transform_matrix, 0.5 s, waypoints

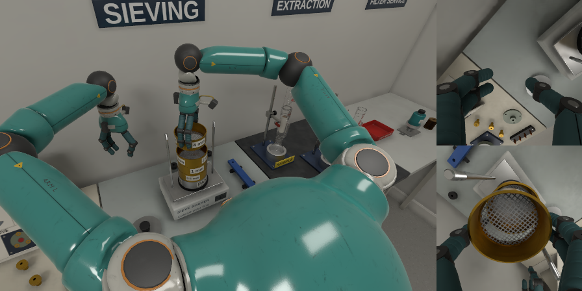R 466 -7 292, -1 2 -100, -78 63 2, 97, tips 0 -57 146, 12 57 147, -12 57 147. L 566 201 219, 0 -1 -100, -72 -70 0, 45, tips 0 32 145, 12 -30 146, -12 -30 146. Base. Camera -99 218 729, 67 -39 -63, -48 -88 4
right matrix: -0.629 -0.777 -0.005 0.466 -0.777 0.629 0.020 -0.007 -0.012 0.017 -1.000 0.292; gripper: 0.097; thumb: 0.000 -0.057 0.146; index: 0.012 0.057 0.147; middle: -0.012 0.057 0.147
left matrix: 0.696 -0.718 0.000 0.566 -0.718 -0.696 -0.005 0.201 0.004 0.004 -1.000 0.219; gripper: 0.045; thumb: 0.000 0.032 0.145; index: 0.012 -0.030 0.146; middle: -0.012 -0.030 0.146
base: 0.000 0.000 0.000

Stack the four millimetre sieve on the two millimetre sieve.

right matrix: -0.629 -0.777 -0.005 0.467 -0.777 0.629 0.019 -0.008 -0.012 0.016 -1.000 0.291; gripper: 0.082; thumb: 0.000 -0.043 0.147; index: 0.012 0.044 0.148; middle: -0.012 0.044 0.148
left matrix: 0.696 -0.718 -0.002 0.566 -0.718 -0.696 -0.005 0.201 0.002 0.005 -1.000 0.141; index: 0.012 -0.031 0.146
